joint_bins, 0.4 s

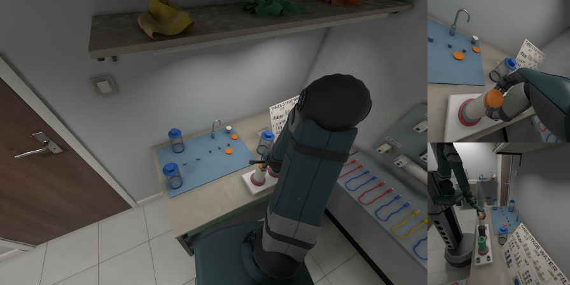R joints 27 24 142 -22 0, 433 -171 182, 0 0 -100, 89 -45 0, 41, tips 16 18 124, 24 74 126, 7 74 125. Torso joints 704. Base. Head -10 49. Camera 17 159 893, 65 -11 -75, -17 -98 0

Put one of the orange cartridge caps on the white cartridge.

128 128 128 128 128 128 128 115 129 129 136 129 128 136 130 128 128 128 128 128 128
